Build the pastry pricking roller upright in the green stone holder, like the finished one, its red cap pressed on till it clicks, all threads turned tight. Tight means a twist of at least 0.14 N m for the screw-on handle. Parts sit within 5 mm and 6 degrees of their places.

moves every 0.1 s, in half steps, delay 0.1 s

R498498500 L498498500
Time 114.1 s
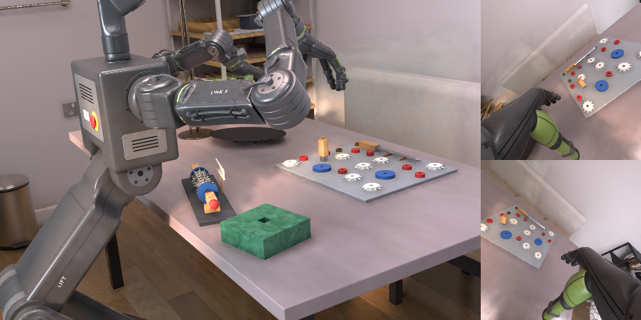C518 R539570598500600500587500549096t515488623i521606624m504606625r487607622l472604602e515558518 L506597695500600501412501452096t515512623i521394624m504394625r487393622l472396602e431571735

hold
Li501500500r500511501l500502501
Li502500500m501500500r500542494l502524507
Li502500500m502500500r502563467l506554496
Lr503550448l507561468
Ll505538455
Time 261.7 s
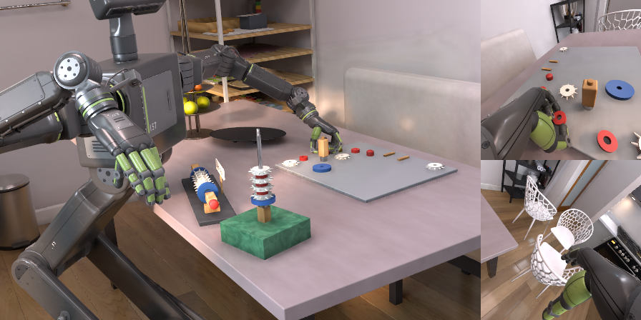C518 R451585487500600500576500435096t515488623i521606624m504606625r487607622l472604602e362566503 L559650716489591459404501529014t517474606i517433608m506456574r490460566l478461559e478569742

Lt500501500i500501500
Lt499500499i500501499m500500499r500500499
Lm500500497r500500497l501500498
Lt500497499i501503499
Lm500500497r500500497l501500497
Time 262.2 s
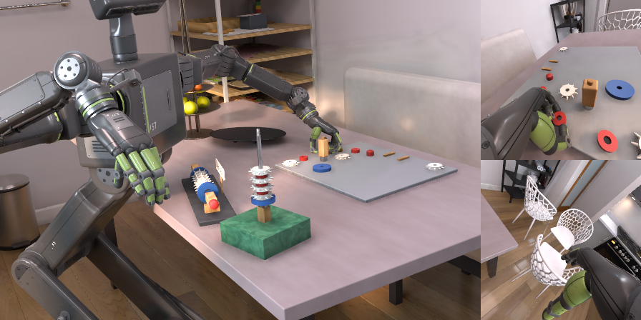C518 R451585487500600500576500435096t515488623i521606624m504606625r487607622l472604602e362566503 L559650716488591460404501529014t517475606i517434607m506456573r490460565l479461559e478569742

Lm500500497r500500497
L502498498t500498500i500504499m500500497l500500498
L502492498m500500497r500499498l500499498
L500482498m500500497
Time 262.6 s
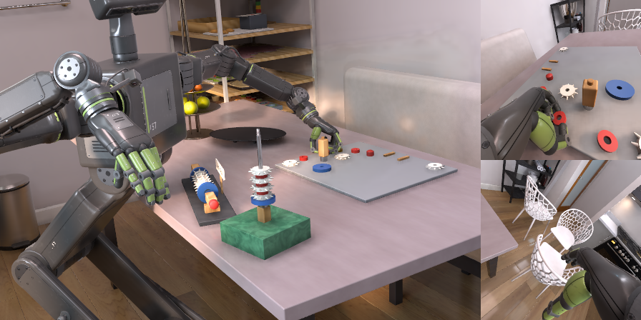C518 R451585487500600500576500435096t515488623i521606624m504606625r487607622l472604602e362566503 L559650716488591460404500529013t517473606i518435608m506456568r490460561l479461555e478569742

L500454496t500498499r500499498
L499428492l500499499
L494404476r499499499
L487394453500504502500t500498499i501505498r499499499l500500499
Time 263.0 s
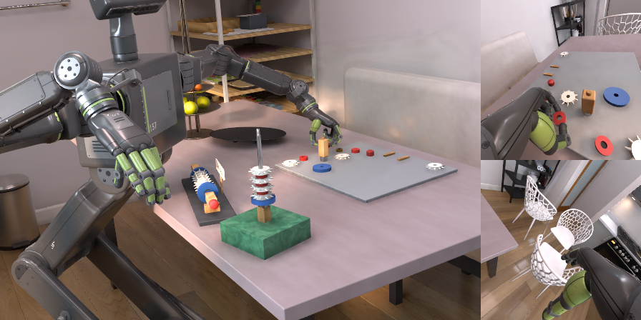C518 R452585487500600500576500435096t515488623i521606624m504606625r487607622l472604602e362566503 L559641715488591460404500528012t517473606i517435608m506456566r490459559l479459554e473569744

L481402429500516502500m500499499
L474420408500524500500r500499499
L469438394498528500500
L465450386498530502500
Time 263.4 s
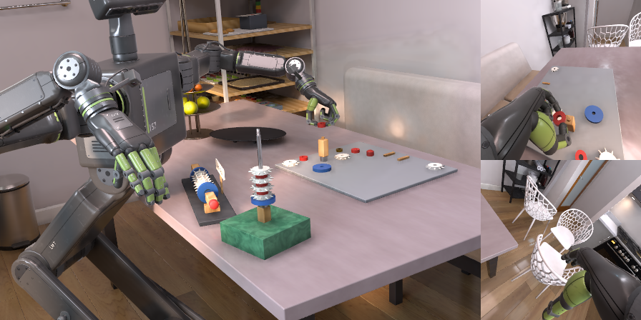C518 R451585487500600500576500435096t515488623i521606624m504606625r487607622l472604602e362566503 L554621701485591461407500538013t518473606i518435608m506455565r490458558l478459553e468567746

L465458382498530502500
L465460382500530500500
L465460384500530500500
L463458383498530502500
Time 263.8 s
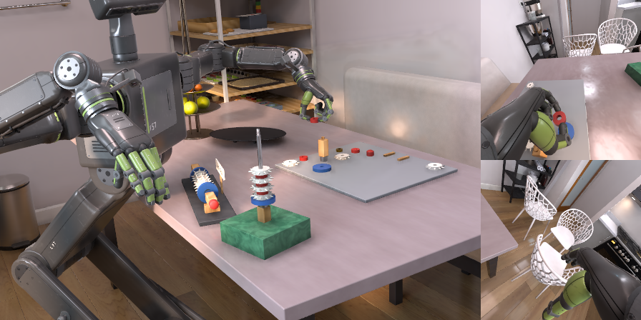C518 R451585487500600500576500435096t515488623i521606624m504606625r487607622l472604602e362566503 L545610674476591467419500559013t518473606i518435608m506455565r490458558l478459553e475567743

L463458381498528502500
L463460383500528500500
L465460384498530500500
L465460384498530502500
